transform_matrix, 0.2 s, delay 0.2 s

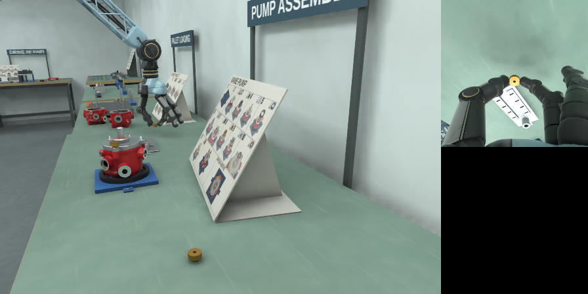R 747 246 67, 1 0 -100, 77 -64 1, 20, tips 0 -23 176, 30 101 174, 0 20 178, -30 100 174. Base. Camera 438 -1064 338, 40 87 -28, 90 -42 -2
matrix: 0.636 0.772 0.010 0.747 0.772 -0.636 0.003 0.246 0.008 0.006 -1.000 0.067; gripper: 0.020; thumb: 0.000 -0.023 0.176; index: 0.030 0.101 0.174; middle: 0.000 0.020 0.178; ring: -0.030 0.100 0.174
base: 0.000 0.000 0.000

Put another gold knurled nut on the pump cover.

matrix: 0.184 0.983 0.010 0.726 0.983 -0.184 0.004 0.195 0.006 0.009 -1.000 0.104; gripper: 0.005; thumb: 0.000 -0.019 0.174; index: 0.030 0.100 0.174; middle: 0.000 0.013 0.176
